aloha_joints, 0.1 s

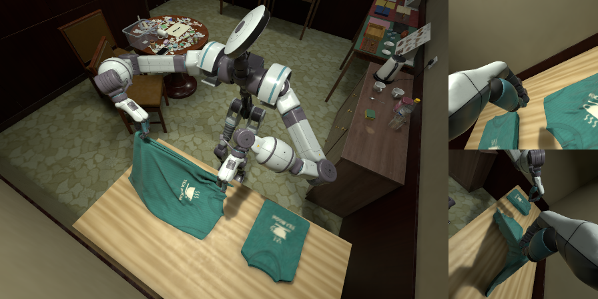R joints 95 66 -51 112 110 -80 -47, 615 -261 1215, 23 0 -97, 0 100 0, 0, tips 14 57 149, 28 72 156, 5 77 157. L joints 73 53 -44 138 34 -99 68, 619 199 1114, 23 1 -97, -96 -14 -23, 0, tips 16 -50 153, 30 -53 149, 7 -61 151. Torso joints 487. Base. Camera 985 370 2012, -51 -24 -83, -49 87 5
[1.282, 0.929, -0.776, 2.415, 0.586, -1.736, 1.180, 0.00, 0.016, -0.050, 0.153, 0.030, -0.053, 0.149, 0.007, -0.061, 0.151, 1.658, 1.147, -0.882, 1.963, 1.924, -1.394, -0.825, 0.00, 0.014, 0.057, 0.149, 0.028, 0.072, 0.156, 0.005, 0.077, 0.157, 0.487, 0.000, 0.000, 0.000]

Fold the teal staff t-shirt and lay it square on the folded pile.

[1.286, 0.920, -0.782, 2.414, 0.581, -1.746, 1.180, 0.00, 0.027, -0.091, 0.132, 0.028, -0.043, 0.143, 0.007, -0.054, 0.148, 1.655, 1.156, -0.874, 1.960, 1.922, -1.391, -0.835, 0.00, 0.026, 0.085, 0.135, 0.029, 0.044, 0.143, 0.007, 0.056, 0.147, 0.488, 0.000, 0.000, 0.000]
